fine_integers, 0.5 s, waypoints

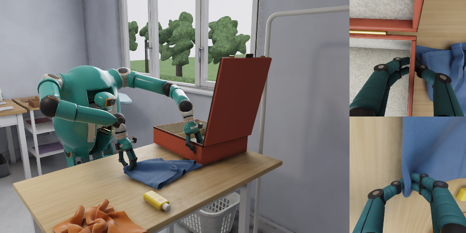R 493 -108 41, 25 3 -97, 96 11 25, 5, tips 0 -10 144, 12 13 146, -12 12 145. L 657 211 81, 36 -4 -93, -16 -99 -2, 0, tips 0 16 144, 12 -1 144, -12 -1 144. Base. Camera 1547 -904 624, -66 71 -25, 73 68 -1
49341,-10827,4075,19730,22106,2812,507,0,-986,14386,1151,1282,14586,-1152,1180,14522,65668,21073,8142,30647,-2498,5818,11,0,1636,14437,1152,-90,14395,-1151,-80,14386,0,0,0

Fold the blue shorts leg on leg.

48996,-11468,4066,19705,22051,2729,0,0,1339,13047,1151,-850,13603,-1151,-542,13723,65731,21489,8832,30722,-2353,5841,0,0,-794,13183,1151,1487,13419,-1151,1217,13611,22,-2,-1
